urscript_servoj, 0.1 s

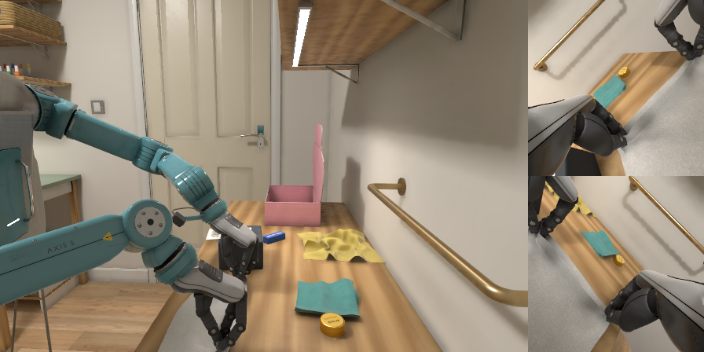R joints 58 21 -59 82 25 -67 45, 613 -102 32, 1 0 -100, 99 14 1, 0, tips 13 40 124, 21 45 124, 4 46 125. L joints 71 25 -79 82 34 -61 57, 614 101 32, 1 0 -100, -99 15 -1, 0, tips 14 -38 124, 21 -48 125, 4 -46 124. Torso joints 259. Base. Camera 704 -545 378, -6 98 -19, 100 6 0
servoj([1.0151, 0.3695, -1.0305, 1.4396, 0.4305, -1.1744, 0.7803]) # right
rq_move(255) # right
set_thumb([0.013, 0.040, 0.124]) # right
set_index([0.021, 0.045, 0.124]) # right
set_middle([0.004, 0.046, 0.125]) # right
servoj([1.2377, 0.4387, -1.3812, 1.4275, 0.5869, -1.0579, 0.9883]) # left
rq_move(255) # left
set_thumb([0.014, -0.038, 0.124]) # left
set_index([0.021, -0.048, 0.125]) # left
set_middle([0.004, -0.046, 0.124]) # left
set_torso([0.259])
set_base([0.000, 0.000, 0.0000])

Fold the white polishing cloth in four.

servoj([1.0189, 0.3508, -1.0317, 1.3819, 0.4279, -1.1351, 0.7646]) # right
set_thumb([0.021, 0.078, 0.102]) # right
set_index([0.017, 0.021, 0.109]) # right
set_middle([0.005, 0.034, 0.117]) # right
servoj([1.2328, 0.4149, -1.3809, 1.3629, 0.5874, -1.0200, 0.9663]) # left
set_thumb([0.020, -0.078, 0.102]) # left
set_index([0.017, -0.021, 0.110]) # left
set_middle([0.006, -0.034, 0.117]) # left
